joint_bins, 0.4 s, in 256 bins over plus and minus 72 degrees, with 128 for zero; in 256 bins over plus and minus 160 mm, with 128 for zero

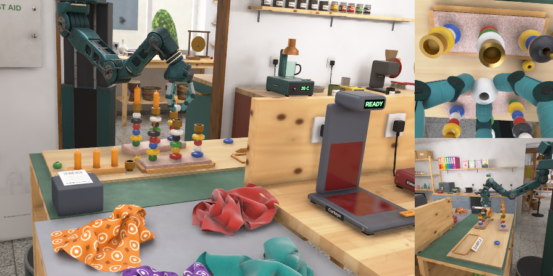R joints -52 57 72 25 -96 149, 406 487 222, 0 0 -100, 5 -100 0, 24, tips 0 -21 151, 18 10 152, -17 10 152. Torso joints 695. Base. Camera 1950 678 525, -97 -5 -26, -7 100 6

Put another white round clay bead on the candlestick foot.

142 126 131 129 127 127 16 128 128 128 128 128 128 128 128 128 128 128 128 128
